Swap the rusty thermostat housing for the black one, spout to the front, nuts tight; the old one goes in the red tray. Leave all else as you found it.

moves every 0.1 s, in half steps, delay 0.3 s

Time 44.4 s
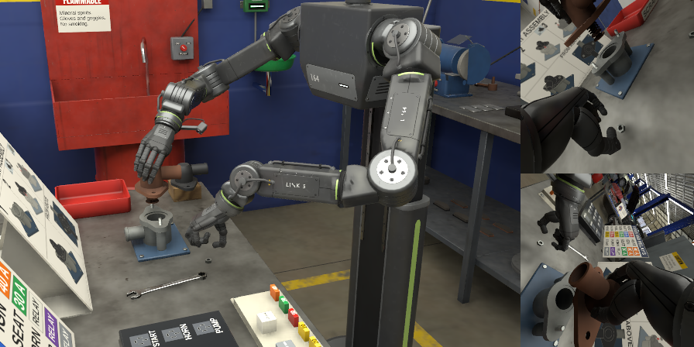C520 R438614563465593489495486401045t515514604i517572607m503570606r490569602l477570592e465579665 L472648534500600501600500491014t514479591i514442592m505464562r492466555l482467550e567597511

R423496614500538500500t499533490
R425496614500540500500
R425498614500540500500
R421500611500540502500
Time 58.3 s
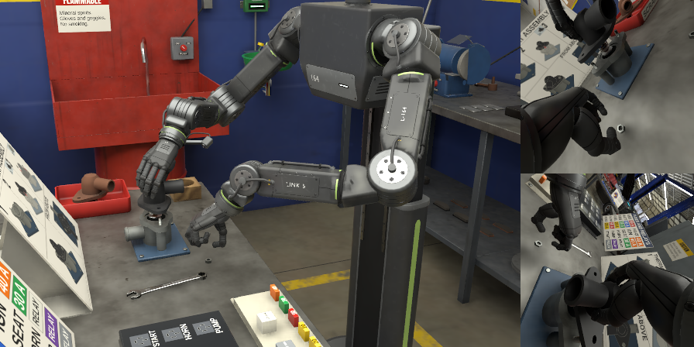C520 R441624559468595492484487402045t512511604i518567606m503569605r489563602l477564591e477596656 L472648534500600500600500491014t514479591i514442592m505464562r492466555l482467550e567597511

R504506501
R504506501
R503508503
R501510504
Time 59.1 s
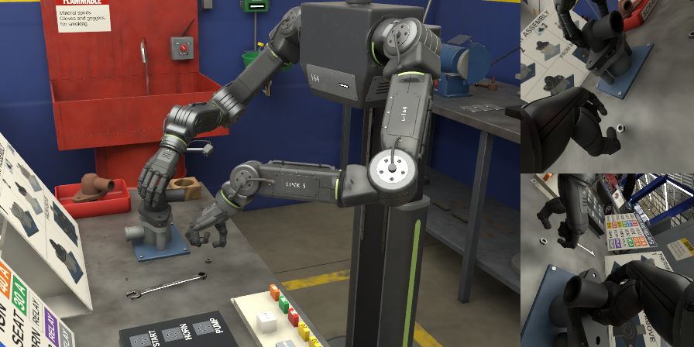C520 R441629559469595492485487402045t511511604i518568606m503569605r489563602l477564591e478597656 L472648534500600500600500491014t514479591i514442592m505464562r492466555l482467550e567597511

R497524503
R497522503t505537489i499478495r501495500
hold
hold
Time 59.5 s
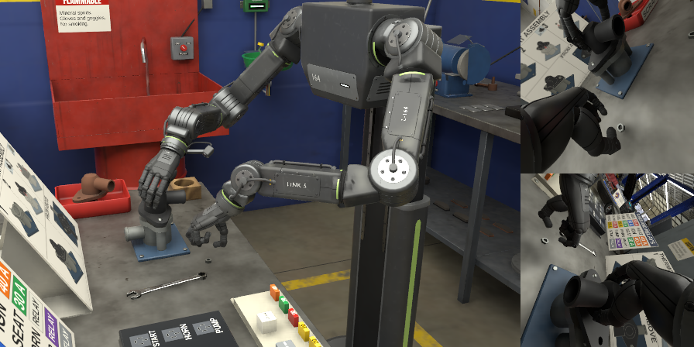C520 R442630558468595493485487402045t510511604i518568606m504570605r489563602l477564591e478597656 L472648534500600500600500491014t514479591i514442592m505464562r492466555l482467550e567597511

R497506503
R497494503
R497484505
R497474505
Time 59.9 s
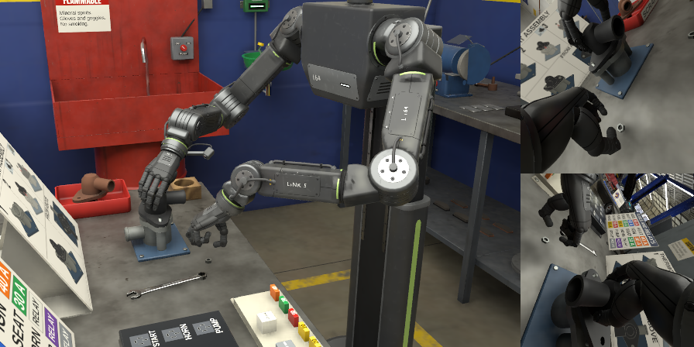C520 R442631558468594492485487402045t509511604i518568606m504570605r489564603l477564591e479597655 L472648534500600500600500491014t514479591i514442592m505464562r492466555l482467550e567597511

R499466504
R501462504t504538487i499479495m500487497r500495499
R503472503
hold
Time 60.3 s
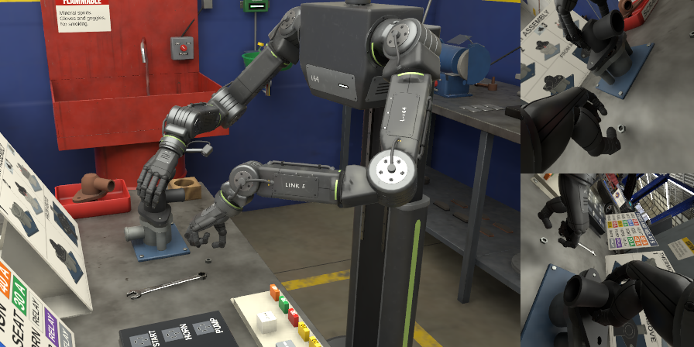C520 R441629558469595493485487402045t511511604i518567606m504569605r489563603l477564591e478597656 L471648534500600501600500491014t514479591i514442592m505464562r492466555l482467550e567598511

hold
hold
R500504500494502493500
R500508502490504486500t502538488r501496499
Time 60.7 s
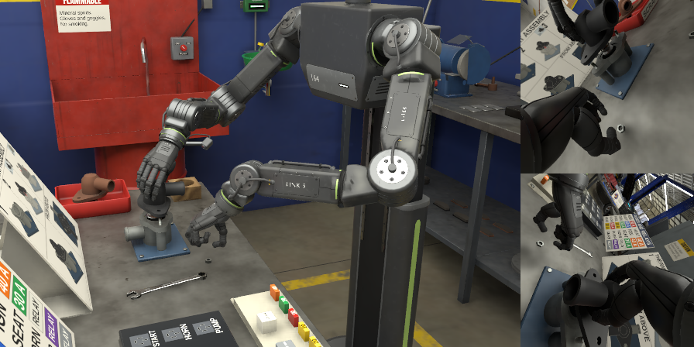C520 R441625559469595492485487402045t511511604i518567605m503569605r489562603l477564591e477596656 L472648534500600500600500491014t514479591i514442592m505464562r492466555l482467550e567597511

R499504502487504483500
R499496502489504482500
R500500502
R502510501
R502514501
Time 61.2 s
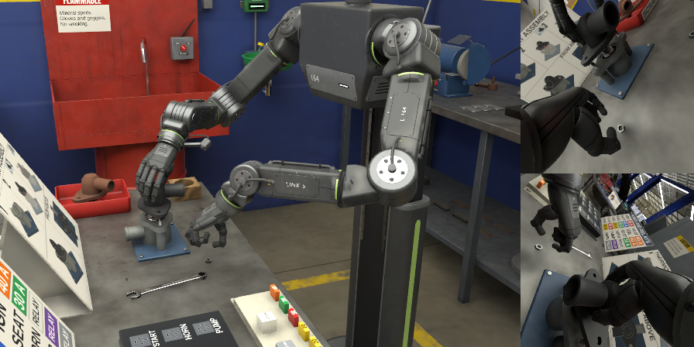C520 R441626559474596489482484403045t511511604i519567605m503569605r489562602l477564591e478596657 L472648534500600500600500491014t514479591i514442592m505464562r492466555l482467550e567597511

R502512501
R502508500
R504506499
R504504501
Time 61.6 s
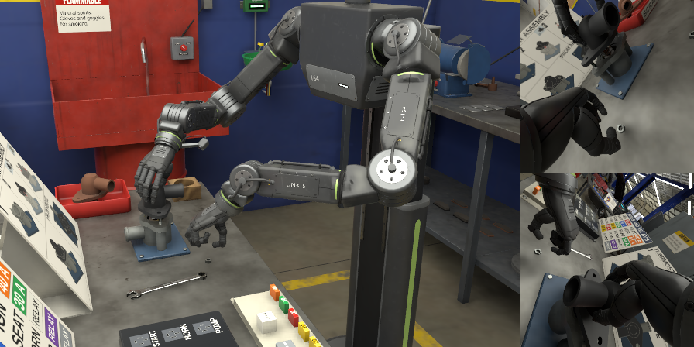C520 R441627559479597486480482404045t510511604i519567605m503569605r489563602l477564591e478596657 L472648534500600500600500491014t514479591i514442592m505464562r492466555l482467550e567597511

R505506503t502538488i499480496r501495499
R503508503
R501510504
R500514502
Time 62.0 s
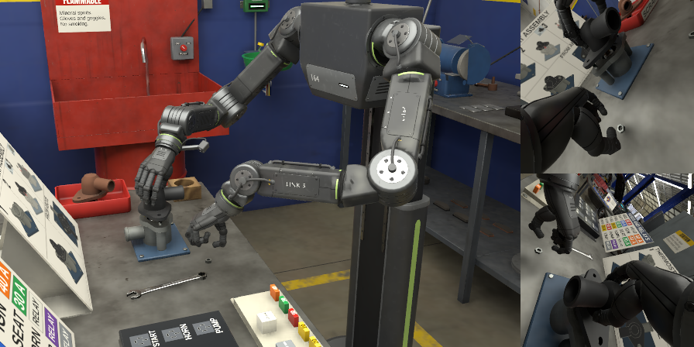C520 R441628558479597486480482404045t510511604i519567605m503569605r489563602l477564591e478597657 L472648534500600500600500491014t514479591i514442592m505464562r492466555l482467550e567597511

R498514500
R498518500
R499522502
R497522503
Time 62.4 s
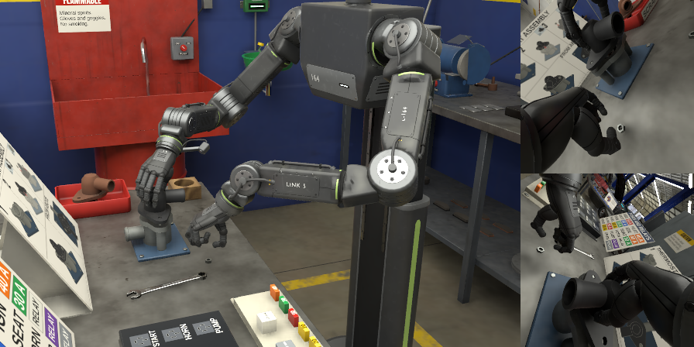C520 R441629559479597486480482404045t508511604i520567606m503570605r489563602l477564591e479597657 L472648534500600500600500491014t514479591i514442592m505464562r492466555l482467550e567597511

R497518503
Rt507537489i497478495
hold
hold
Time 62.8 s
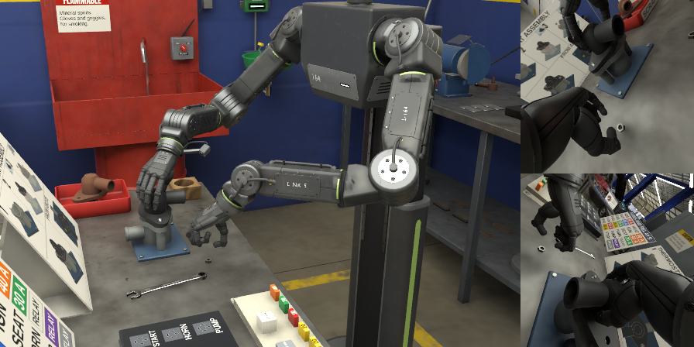C520 R442631558479597487480482404045t507512604i520568606m503570605r489564602l477564591e479597656 L472648534500600500600500491014t514479591i514442592m505464562r492466555l482467550e567597511

R497504503
R497494505t508537488
R497486505
R497476505
R499470504
R502466501
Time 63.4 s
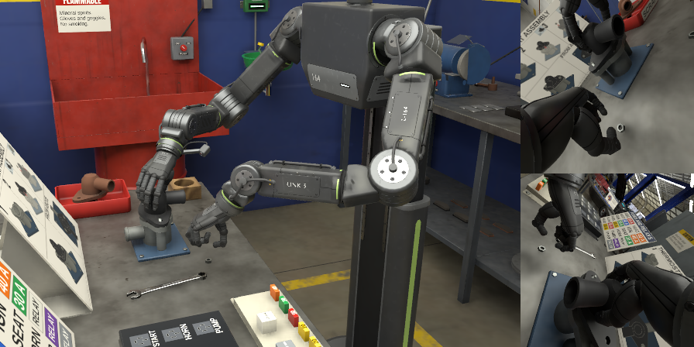C520 R442631558479597487481483403045t507512604i520568606m503570605r489564602l477564591e479597656 L472648534500600501600500491014t514479591i514442592m505464562r492466555l482467550e567597511

R502474501
hold
hold
hold
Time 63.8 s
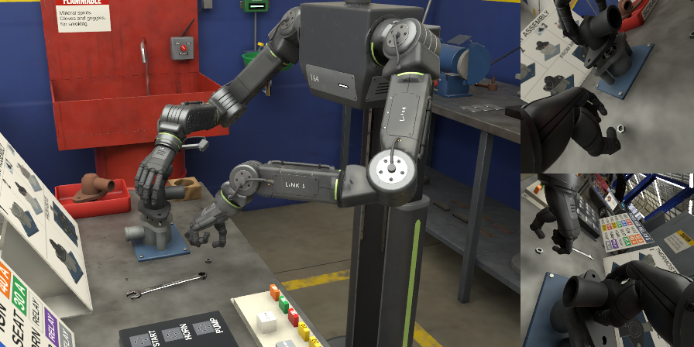C520 R441627559479597486481482403045t509511604i519568606m503570605r489563602l477564591e478596657 L472648534500600500600500491014t514479591i514442592m505464562r492466555l482467550e567598511

R502504501494500493500
R500508502490500486500
R501502504487500481500
R501496504489500482500
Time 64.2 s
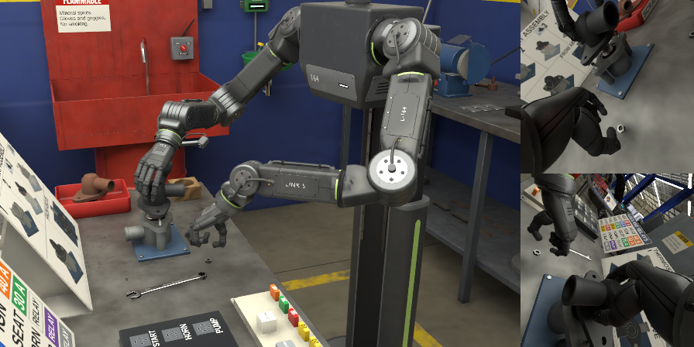C520 R441626559479597486481482404045t510511604i519568606m503569605r489562602l477564591e477596657 L472648534500600500600500491014t514479591i514442592m505464562r492466555l482467550e567597511

R500502502493502487500
R500510500
R500512500
R502510501
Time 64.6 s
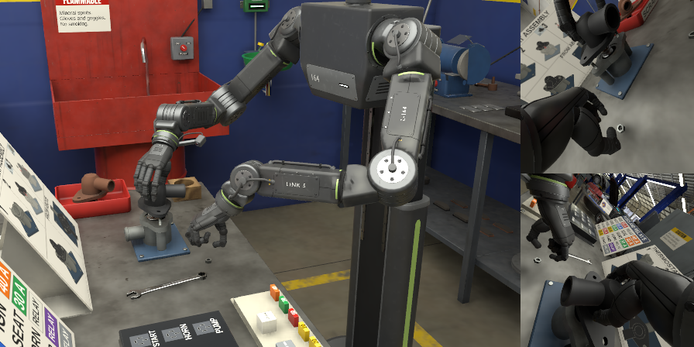C520 R441626559489597480479478405045t510511604i519568606m503569605r489562602l477564591e478596658 L472648534500600500600500491014t514479591i514442592m505464562r492466555l482467550e567597511

R502506501
R504504499
R504504501
hold
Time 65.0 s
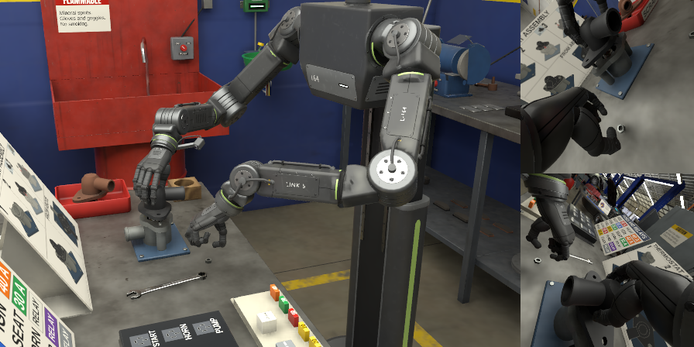C520 R441628559490597479477477405045t510511604i519568606m503569605r489562602l477564591e478596658 L472648534500600500600500491014t514479591i514442592m505464562r492466555l482467550e567597511

R503506503
R501510504
R500514502
R502520501
R502526501
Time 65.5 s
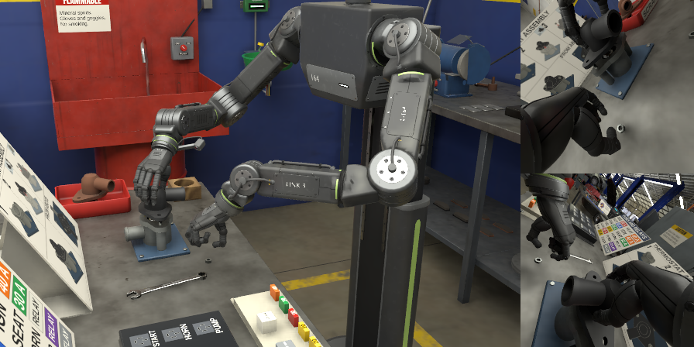C520 R441629559490597479477477405045t510511604i519568606m503569605r489562602l477564591e478597658 L472648534500600500600500491014t514479591i514442592m505464562r492466555l482467550e567597511

R502530501t504537488i497477495m502487498
R500530500t506537488i498479495m501487497r501495499
hold
hold
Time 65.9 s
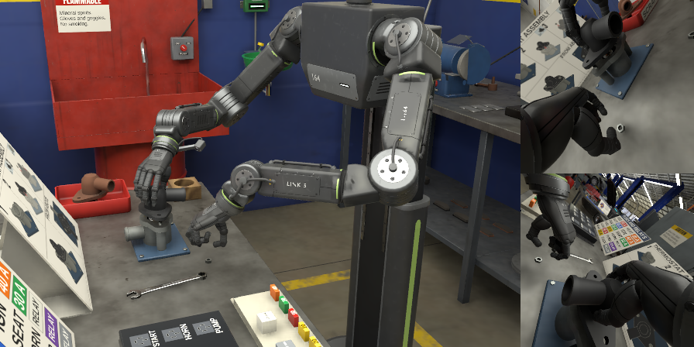C520 R441629559490597478478477405045t509512604i519568606m503569605r489562602l477564591e479597658 L472648535500600500600500491014t514479591i514442592m505464562r492466555l482467550e567597511

hold
R500516500
R500506500
R500496498
R500486500
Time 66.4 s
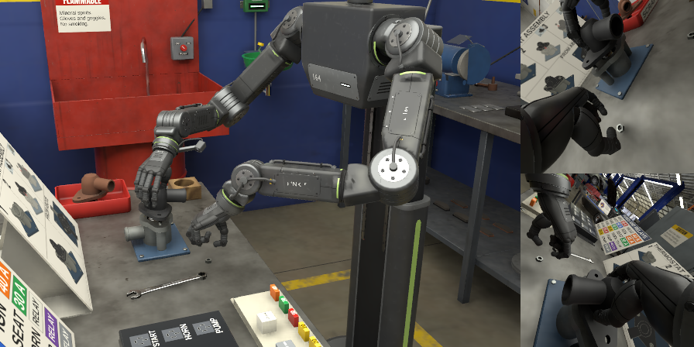C520 R441630559489597479477477405044t510512604i519569605m503570605r489562602l477564591e479597658 L472648535500600500600500491014t514479591i514442592m505464562r492466555l482467550e566597511

R500476500
R502470500
R502474500m501488498r500498499
hold
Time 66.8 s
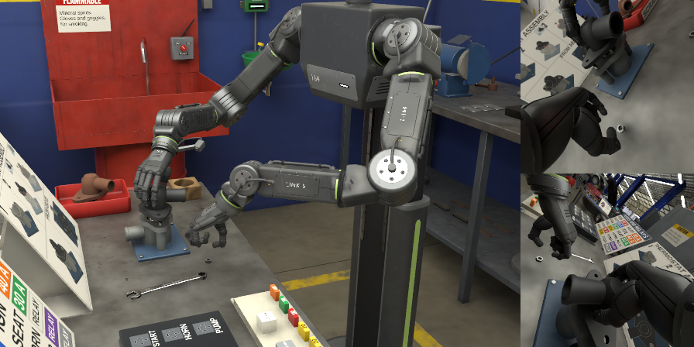C520 R441629559490597480477478405045t511512604i519569605m503569605r489562602l477564591e478597658 L472648534500600500600500491014t514479591i514442592m505464562r492466555l482467550e567598511

R502492501
R502496501t502537488r501496499
hold
hold
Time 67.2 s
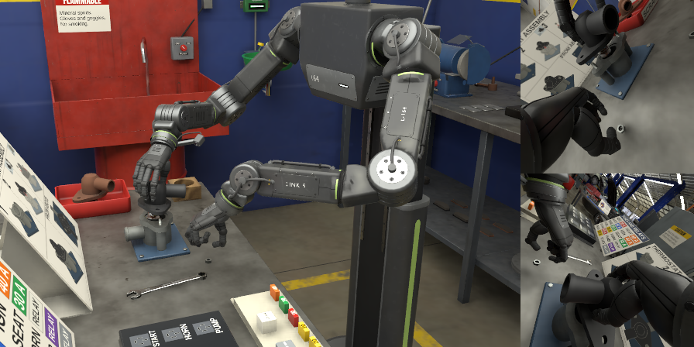C520 R441626559490597479477478405044t512512604i519569605m502569605r489561602l477564591e478596658 L472648534500600500600500491014t514479591i514442592m505464562r492466555l482467550e567597511

R500500502504494491500
R499504504508490484500
R497510505510488481500
R497512505508490482500
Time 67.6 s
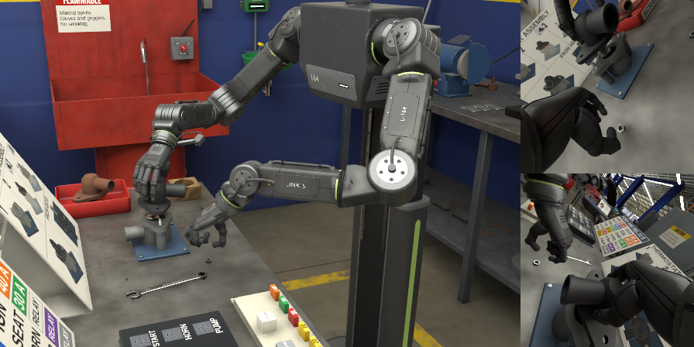C520 R441626559490597479477477405044t511512604i519569605m502569605r489561602l477564591e478596659 L472648534500600500600500491014t514479591i514442592m505464562r492466555l482467550e567597511

R499508504505492488500
hold
hold
hold
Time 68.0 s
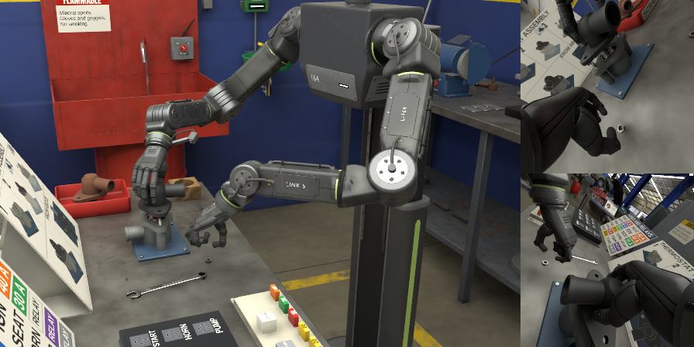C520 R441628559501599483481484403044t511512604i519569605m502569605r489561602l477564591e475594656 L472648534500600500600500491014t514479591i514442592m505464562r492466555l482467550e567597511

hold
R504498499501504498500
R503500497501506498500
R504502499501506498500
R504502499t502537488r501497500
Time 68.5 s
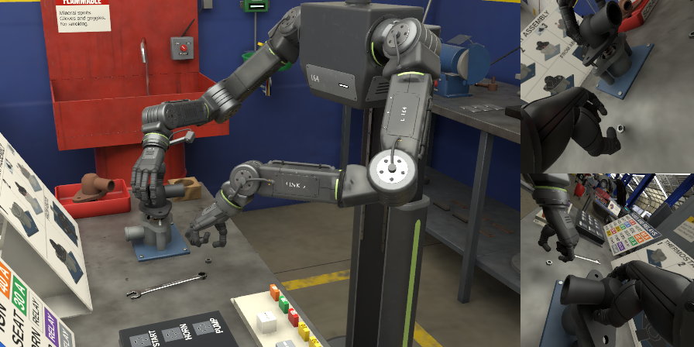C520 R441628560504599485483485403044t511512604i519569605m502569605r489561602l477564591e474593656 L472648534500600500600500491014t514479591i514442592m505464562r492466555l482467550e567597511

R502502501
R502502501
R502502501
R504502499m501487497r501495499
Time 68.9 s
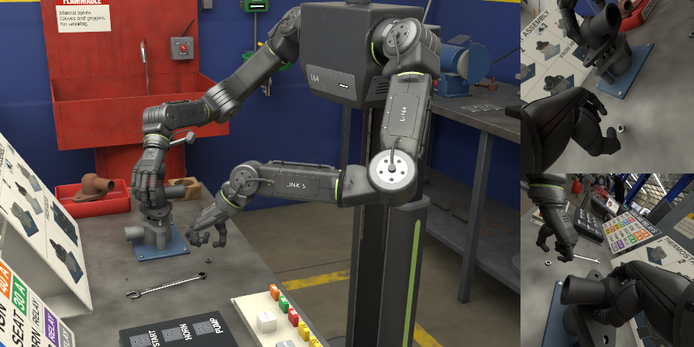C520 R441629559504599485480486403044t510512604i519569605m502569605r489562602l477564591e475593655 L472648534500600500600500491014t514479591i514442592m505464562r492466555l482467550e567597511

R504504501
hold
R503506503
R501506504
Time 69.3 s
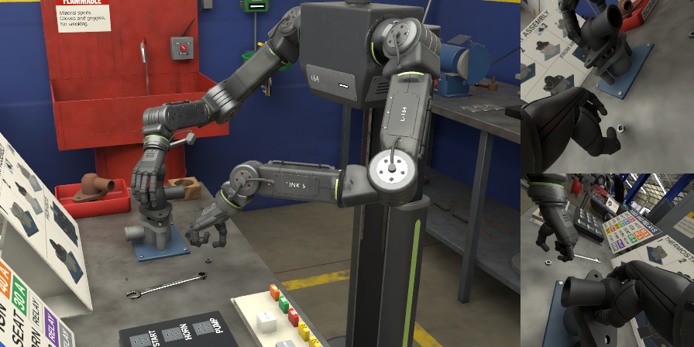C520 R441629559504599485479486403044t509512604i519569605m502570605r489562602l477564591e475594655 L472648534500600500600500491014t514479591i514442592m505464562r492466555l482467550e567597511

R501512504
R500514502
R500520502
R500522502
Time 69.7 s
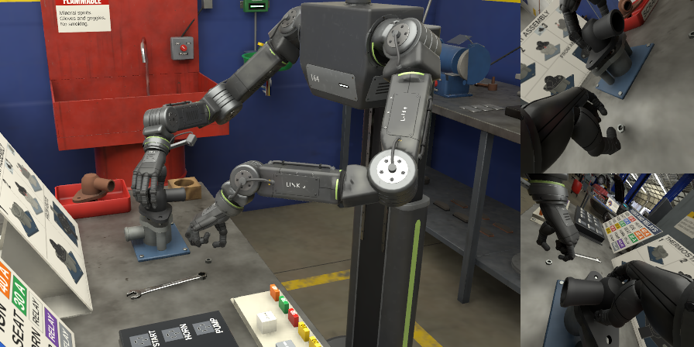C520 R441630559504599486479487403044t509512604i519569605m502570605r489562602l477564591e475594655 L472648534500600500600500491014t514479591i514442592m505464562r492466555l482467550e567597511

R499522502t505536489i498478496
hold
hold
hold
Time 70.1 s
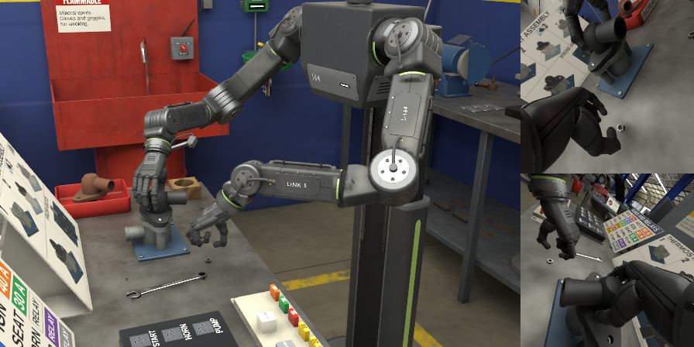C520 R441632559504599486479487403044t509512604i519569605m502570605r489562602l477564591e475594655 L472648534500600500600500491014t514479591i514442592m505464562r492466555l482467550e567597511

hold
hold
Rt502519497i499489499m501493499r500498500
R502498501t500501500i500500501m500499500r500500501
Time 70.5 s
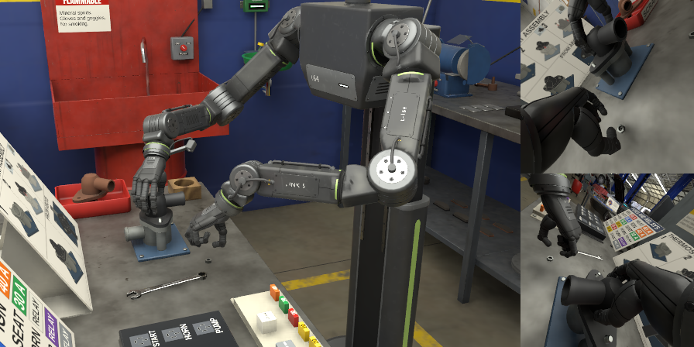C520 R441634559505599485479487403044t510512604i519568605m502569605r489562602l477564591e476595655 L472648534500600500600500491014t514479591i514442592m505464562r492466555l482467550e567597511

Rt500499500i500501500m500501500r500501500l500501500
R502494501t500499500i500501500m500502500r500502500l500502500
R502484501t500499500i500502500m500502500r500502499l500503500
R502472501t500498500i500502500m500502500r500503499l500504500
R502452501t501490500i499508500m500508500r500512499l500512499
R502438501t502487500i499512500m501513500r500516500l500515498
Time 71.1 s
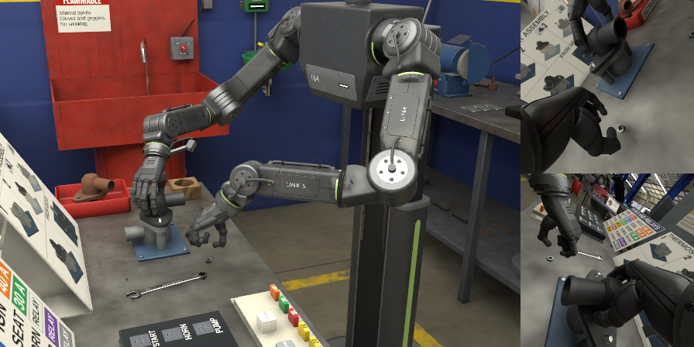C520 R441634559505599485479487403049t509510604i519571606m502572605r489564603l477565591e476595655 L472648534500600500600500491014t514479591i514442592m505464562r492466555l482467550e567597511

R502434501t502485500i499513500m501515500r501518500l500515496
R502442501t502491500m501509500
R502460500m501503500r500506500
Ri499500500m500498500r500502500
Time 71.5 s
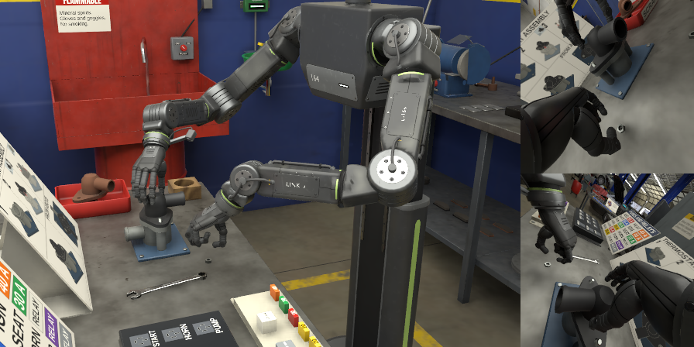C520 R441626559504599485479486403070t511499604i519581606m502582606r489577602l476579590e474593655 L472648534500600500600500491014t514479591i514442592m505464562r492466555l482467550e567597511

R502492501
hold
hold
hold
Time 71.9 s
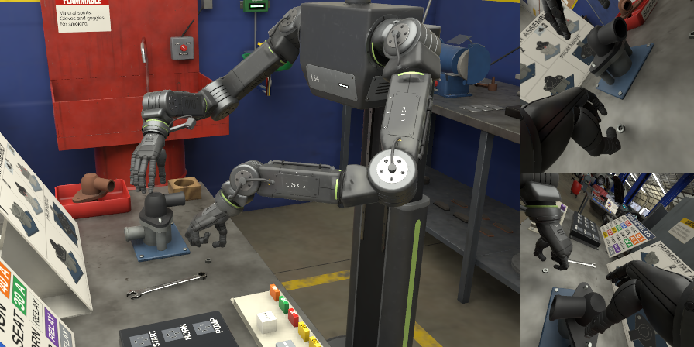C520 R441620559504599485479487403081t512493604i518585606m503587606r490586602l476585587e472591656 L472648534500600500600500491014t514479591i514442592m505464562r492466555l482467550e567597511

Rm500499500
Ri499501500m500486498r500494500l500499500
Rt500498499i497502499m501464487r500469495l502483505
Rt501497499i496503499m502455467r501452477l505458497
Rm502468462r502457457l506450474
Ri498503499m501486471r502477462l504467459
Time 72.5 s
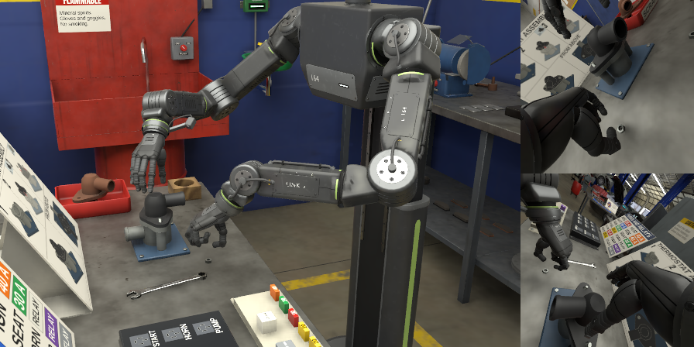C520 R441620559505599485479487403079t512493604i517586605m503582605r490585602l476585588e472591656 L472648534500600500600500491014t514479591i514442592m505464562r492466555l482467550e567597511

Rt500499500r501495479
Rm500499495
Rr500500496
R506498509500504500500t500509500i500495501r500500496l500500498
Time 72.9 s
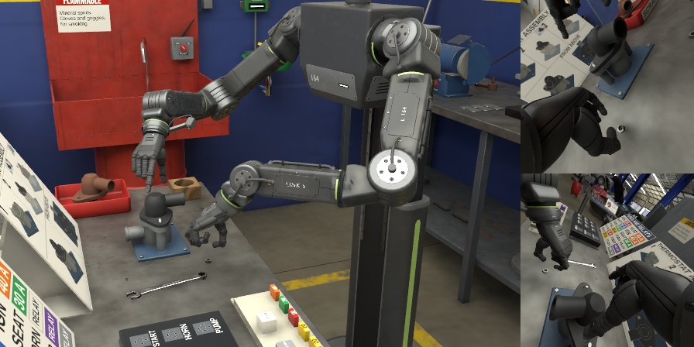C520 R441620559505599485479487403061t513490603i513589604m505538567r491533564l482532566e472591656 L472648534500600500600500491014t514479591i514442592m505464562r492466555l482467550e567597511

R516500521502510500500t500512497i500490499l500500499
R528502538504518499500t500511494i500488494
R538504552506526500500t500511489i500489490
R545504563508532500500t500511489i500490487
